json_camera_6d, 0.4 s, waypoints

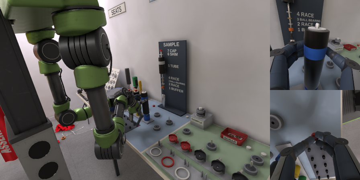R 12 221 973, 12 93 34, -88 26 -39, 1, tips 0 -10 144, 12 8 146, -12 8 147. L 69 61 1071, 96 -19 19, 24 32 -92, 41, tips 0 29 144, 12 -29 145, -12 -29 146. Base. Camera 624, -12 -93 -34
{"right": {"position": [0.012, 0.221, 0.973], "rotation": [0.457, 0.256, -0.852, -0.881, 0.260, -0.395], "gripper": 0.001, "thumb": [0.000, -0.010, 0.144], "index": [0.012, 0.008, 0.146], "middle": [-0.012, 0.008, 0.147]}, "left": {"position": [0.069, 0.061, 1.071], "rotation": [-0.116, -0.929, -0.351, 0.242, 0.316, -0.917], "gripper": 0.041, "thumb": [0.000, 0.029, 0.144], "index": [0.012, -0.029, 0.145], "middle": [-0.012, -0.029, 0.146]}, "base": [0.000, 0.000, 0.000]}

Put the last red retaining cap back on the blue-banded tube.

{"right": {"position": [0.030, 0.104, 0.967], "rotation": [0.453, 0.256, -0.854, -0.883, 0.258, -0.391], "gripper": 0.000, "thumb": [0.000, 0.002, 0.139], "index": [0.012, -0.002, 0.142], "middle": [-0.012, -0.003, 0.142]}, "left": {"position": [0.069, 0.062, 1.071], "rotation": [-0.122, -0.931, -0.344, 0.249, 0.307, -0.919], "gripper": 0.027, "thumb": [0.000, -0.009, 0.126], "index": [0.012, 0.002, 0.134], "middle": [-0.012, 0.003, 0.134]}, "base": [0.000, 0.000, 0.000]}
